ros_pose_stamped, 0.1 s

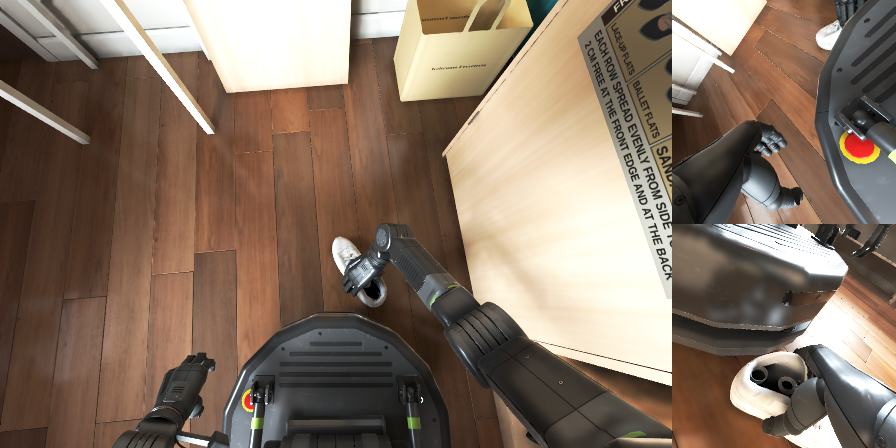R 342 -92 0, -14 -17 -97, -55 83 -7, 80, tips 16 0 124, 21 95 125, 4 95 125, -13 95 121, -27 91 108. L 112 288 169, -33 12 -94, -94 1 33, 63, tips 15 -8 124, 21 -86 125, 4 -86 125, -13 -86 122, -27 -88 110. Base. Head 0 46. Camera 312 1 870, 23 0 -97, 0 -100 0
right_pose: {position: {x: 0.3424, y: -0.0923, z: -0.0004}, orientation: {x: 0.283, y: -0.953, z: 0.063, w: 0.093}}
right_gripper: {position: 0.0798}
right_thumb: {thumb_x: 0.0155, thumb_y: 0.0001, thumb_z: 0.1244}
right_index: {index_x: 0.0205, index_y: 0.0948, index_z: 0.1254}
right_middle: {middle_x: 0.0038, middle_y: 0.0949, middle_z: 0.1251}
right_ring: {ring_x: -0.0129, ring_y: 0.0945, ring_z: 0.1214}
right_little: {little_x: -0.0274, little_y: 0.0905, little_z: 0.1085}
left_pose: {position: {x: 0.1124, y: 0.2877, z: 0.1690}, orientation: {x: 0.685, y: -0.706, z: -0.160, w: 0.079}}
left_gripper: {position: 0.0630}
left_thumb: {thumb_x: 0.0151, thumb_y: -0.0080, thumb_z: 0.1243}
left_index: {index_x: 0.0210, index_y: -0.0860, index_z: 0.1252}
left_middle: {middle_x: 0.0038, middle_y: -0.0861, middle_z: 0.1251}
left_ring: {ring_x: -0.0126, ring_y: -0.0865, ring_z: 0.1218}
left_little: {little_x: -0.0272, little_y: -0.0881, little_z: 0.1095}
base: {forward: 0.0000, left: 0.0000, turn_left: 0.000}
head: {pan: -0.002, tilt: 0.804}

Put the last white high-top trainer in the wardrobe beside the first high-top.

right_pose: {position: {x: 0.3438, y: -0.0903, z: 0.0155}, orientation: {x: 0.287, y: -0.952, z: 0.065, w: 0.089}}
right_gripper: {position: 0.0641}
right_thumb: {thumb_x: 0.0155, thumb_y: 0.0251, thumb_z: 0.1244}
right_index: {index_x: 0.0205, index_y: 0.0828, index_z: 0.1264}
right_middle: {middle_x: 0.0038, middle_y: 0.0859, middle_z: 0.1250}
right_ring: {ring_x: -0.0120, ring_y: 0.0906, ring_z: 0.1214}
right_little: {little_x: -0.0274, little_y: 0.0900, little_z: 0.1086}
left_pose: {position: {x: 0.1124, y: 0.2877, z: 0.1692}, orientation: {x: 0.685, y: -0.706, z: -0.159, w: 0.079}}
left_gripper: {position: 0.0634}
left_thumb: {thumb_x: 0.0153, thumb_y: -0.0078, thumb_z: 0.1243}
left_index: {index_x: 0.0209, index_y: -0.0860, index_z: 0.1251}
left_middle: {middle_x: 0.0038, middle_y: -0.0855, middle_z: 0.1251}
left_little: {little_x: -0.0278, little_y: -0.0905, little_z: 0.1087}
base: {forward: -0.0002, left: 0.0002, turn_left: 0.000}
